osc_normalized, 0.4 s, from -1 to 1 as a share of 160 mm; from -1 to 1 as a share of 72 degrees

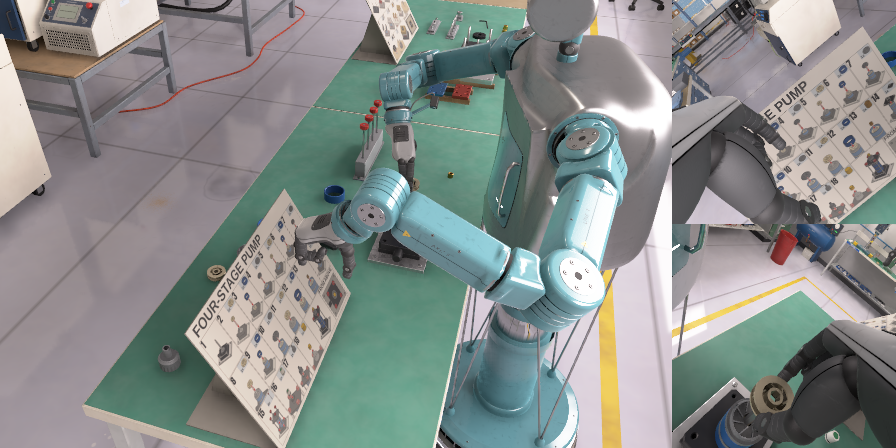R 333 -38 996, -17 2 -98, 7 100 1, 24, tips 15 18 124, 15 71 126, 6 45 63. L 506 386 1108, -5 -13 -99, -94 34 0, 44, tips 15 -6 124, 15 -87 125, 6 -44 74. Base. Camera 457 1137 1783, 3 -79 -62, -100 -4 0

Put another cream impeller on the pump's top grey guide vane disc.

[0.017, 0.026, -0.078, -0.001, 0.000, 0.035, 0.81, 0.000, 0.000, 0.000, 0.000, 0.000, 0.000, 0.000, 0.000, 0.000, 0.000, 0.000, 0.000, 0.000, 0.000, 0.000, 0.08, 0.000, 0.000, 0.000, 0.000, 0.000, 0.000, 0.000, 0.000, 0.000, 0.000, 0.000, 0.000]
